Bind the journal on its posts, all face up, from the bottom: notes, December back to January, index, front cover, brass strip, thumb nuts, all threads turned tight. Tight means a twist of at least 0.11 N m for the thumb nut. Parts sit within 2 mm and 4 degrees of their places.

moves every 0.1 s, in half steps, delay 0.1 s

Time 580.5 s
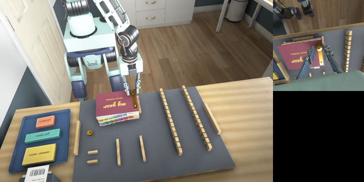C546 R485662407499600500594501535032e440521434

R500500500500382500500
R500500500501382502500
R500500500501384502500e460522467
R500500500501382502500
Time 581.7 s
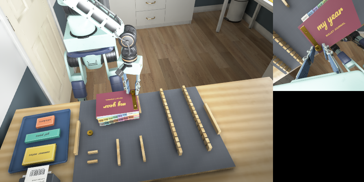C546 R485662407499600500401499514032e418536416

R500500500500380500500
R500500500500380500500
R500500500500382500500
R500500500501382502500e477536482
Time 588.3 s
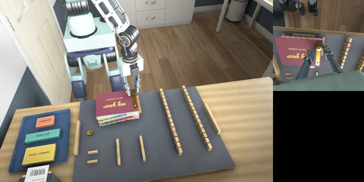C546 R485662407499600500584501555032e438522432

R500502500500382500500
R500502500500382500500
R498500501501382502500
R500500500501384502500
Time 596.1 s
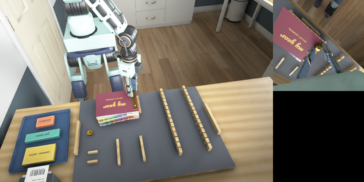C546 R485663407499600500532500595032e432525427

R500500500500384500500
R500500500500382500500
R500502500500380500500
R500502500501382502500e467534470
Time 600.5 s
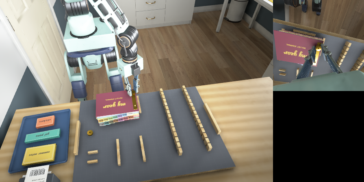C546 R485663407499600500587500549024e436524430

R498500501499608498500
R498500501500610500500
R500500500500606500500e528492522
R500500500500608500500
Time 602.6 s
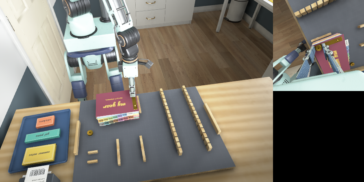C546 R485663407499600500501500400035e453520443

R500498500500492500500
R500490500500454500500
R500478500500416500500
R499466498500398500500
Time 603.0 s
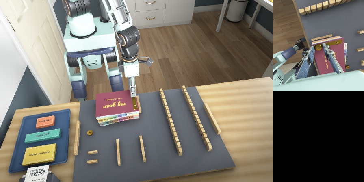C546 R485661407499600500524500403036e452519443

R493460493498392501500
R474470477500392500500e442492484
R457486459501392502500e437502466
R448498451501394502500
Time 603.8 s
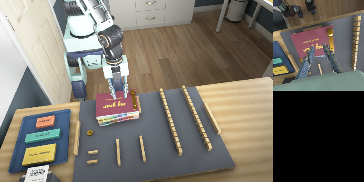C546 R470655393500600500596500528036e429519434

R447502449500392503500
R447502449500392503500e430528471
R448502451501394502500
R445502450500392500500
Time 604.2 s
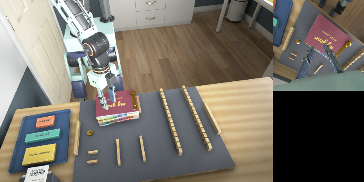C546 R459655382499600500547500588039e414524427

R445502450498390501500
R448500451498392501500
R448504451500392503500
R449514452500392503500e438552478
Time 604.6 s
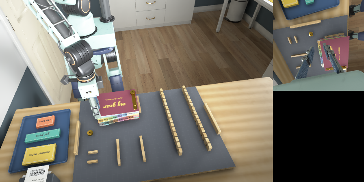C546 R447655371500600500469500595039e400532422

R456528458500392500500
R465546468500392500500
R479560481498392501500
R493560490498392501500
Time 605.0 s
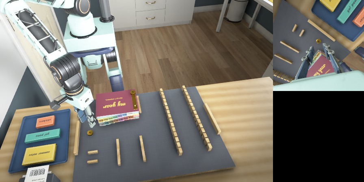C546 R438663363500600500410500544039e387544417

R497552495498398501500e479554481
R496538498498436501500e486538488
R497526500e495518493
Re502506496
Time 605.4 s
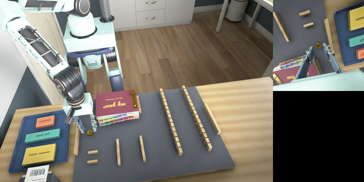C546 R437673362500600500401500486039e383555413

hold
R500500500500500500500
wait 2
R498514501500502500496
R498528501501502502494
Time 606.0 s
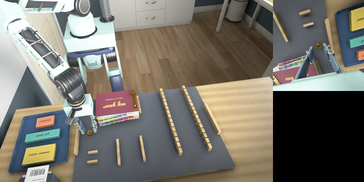C546 R437674362500600500401500486039e383556412

R498526501
R501516502
R498508501
hold
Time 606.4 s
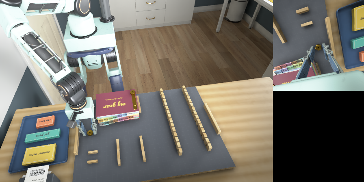C546 R437678362499600500401499487033e384559411

hold
R500500500500500500467
hold
hold
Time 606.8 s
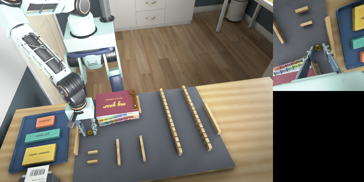C546 R437679362499600500401499487032e384559411

hold
hold
hold
R503474500
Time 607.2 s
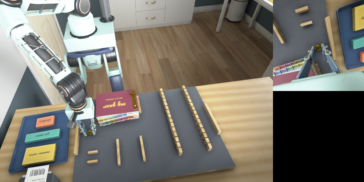C546 R437679362499600500401499487024e384559411

R504446502500496500500
R505414504500476500500e487462524
R515398507500454500500e485460528
R548414523502442499500
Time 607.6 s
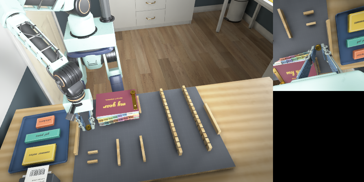C546 R438665363499600499403499475024e383553414

R582448540503440500500
R603478550501440502500
R608494553500440500500
R611502557502440499500e554516472
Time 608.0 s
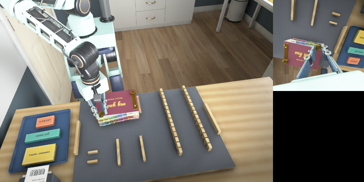C546 R456655371499600500424499436024e388548415

R610504555502440499500e557522470
R610502555502440499500e565520471
R601502549500446500500e566518476
R574514536500466500500
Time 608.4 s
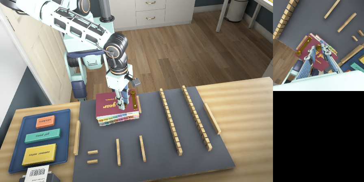C546 R479656383499600500459500409024e401551409

R542526522
R516520508500500497500
hold
hold
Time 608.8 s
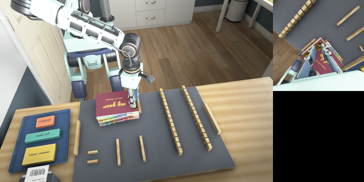C546 R487660387499600500468500405024e410555406

hold
hold
R500504500
R500508500
R500508500
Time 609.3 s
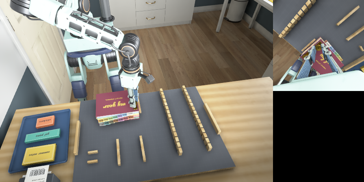C546 R487660387499600500468500405024e409555406

R500504500
R500504500
R500506500
R500506500
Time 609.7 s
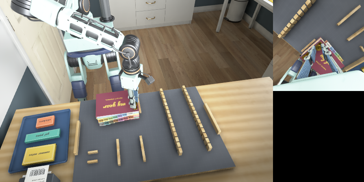C546 R487661387499600500468500405024e410555405

R500506500
hold
hold
R500502500500548500500
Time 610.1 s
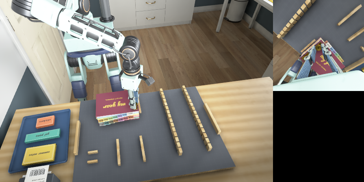C546 R487662387499600500468500405024e410556405

R500502500500598500500e513480508
R500502500500616500500
R499502498500618500500
R499502498500618500500
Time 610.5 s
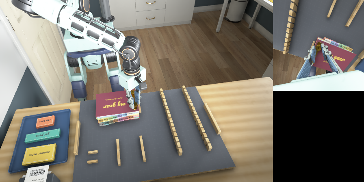C546 R488662387499600500422500438024e412552407

R499502498500618500500e522472514
R499502498500618500500
R499502498501618502500
R497502500500620503500
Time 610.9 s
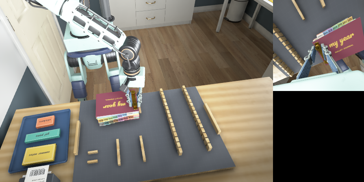C546 R488662387500600501402500520024e417545410

R497502500500620503500e530472518
R497500500500618503500
R496500501500618503500
R496500501500618503500
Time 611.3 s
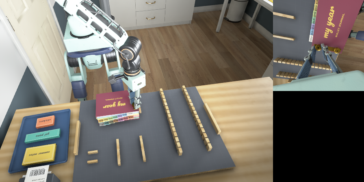C546 R488662387500600501454499589024e423539414

R496500501500618503500e532478521
R496500501501618502500
R496500501500620500500
R497500502500618503500
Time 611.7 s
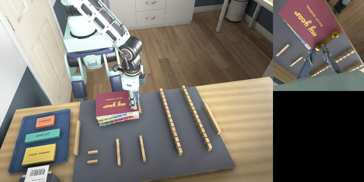C546 R488662387500600501540499592024e430534419

R497500502500620503500
R497500502501618502500
R497500502501618502500e532488521
R498500504500618503500
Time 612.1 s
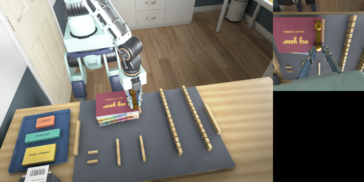C546 R488662387500600501596500528024e438530424

R498500504500618503500
R498500504498618501500
R498502504500618500500
R500502503501618502500e533496519
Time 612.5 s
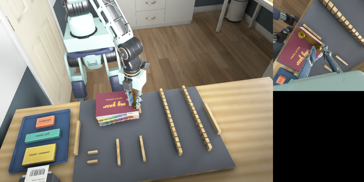C546 R487662387500600500583500444024e446528429

R500500503501618502500
R500500503500618500500
R500502503498618501500
R500500503500618503500
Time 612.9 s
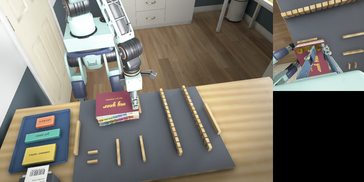C546 R487662387500600501508501400024e453527434

R500502500501610502510
R500502500500574500508
R500500500498534501500
R500498500498512501500e498500501
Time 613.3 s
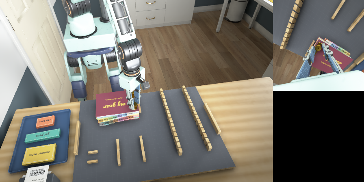C546 R487663387500600501438501421034e460527438

hold
hold
hold
hold
hold
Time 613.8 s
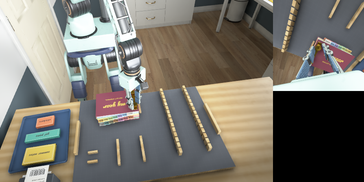C546 R487662387499600500434500425032e460527439

R500500500500450500500
R500500500502400499500
R500500500502382499500
R500500500500382500500
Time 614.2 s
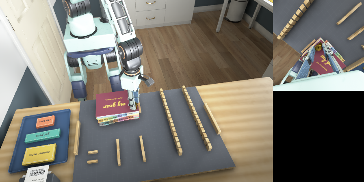C546 R487662387499600501475501403032e457527437

R500500500500382500500
R500500500500382500500
R500500500502384499500e460506472
R500500500503382500500
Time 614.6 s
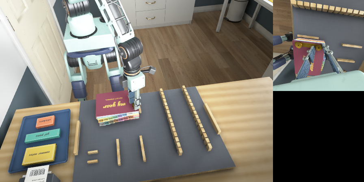C546 R487662387499600500559501419032e450527432

R499500498500382500500
R501500502500382500500
R501500502502382499500
R500500500502382499500e459516470
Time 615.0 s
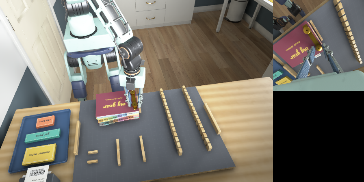C546 R487662387499600500600501495032e443528427

R499500498500384500500
R500500500500384500500
R500500500501382502500
R500502500501382502500e462524473
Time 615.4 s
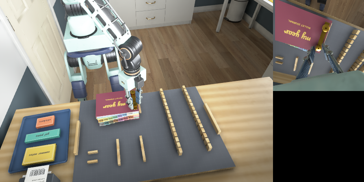C546 R487662387499600500567500574032e435531422

R500500500502384499500
R498500501502382499500
R500500500500382500500
R500502500500382500500
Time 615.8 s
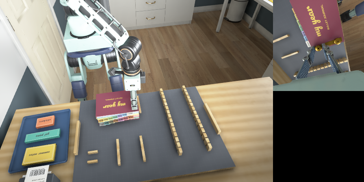C546 R487662387499600501486499599032e427536416

R500502500500382500500
R500500500502382499500e467532477
R500500500500382500500
R499500498500382500500
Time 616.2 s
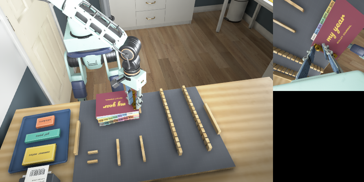C546 R487662387499600501414499552032e420542412

R501500502500382500500e475534481
R500500500500382500500
R500500500500380500500
R500500500500382500500e480532485
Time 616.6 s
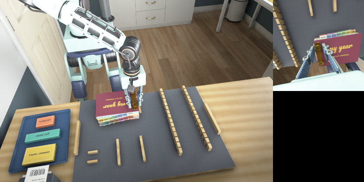C546 R487662387499600500406499466032e414549408

R500500500501384502500
R500500500503388500484
R500500500502426499500
R500502500499464498500e490512497
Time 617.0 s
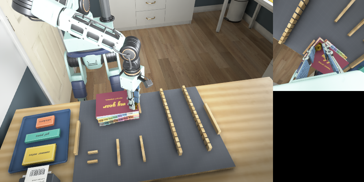C546 R487662387499600501460501408029e411555405

R500500500
R500500500500498500500
hold
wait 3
R500500500500548500500
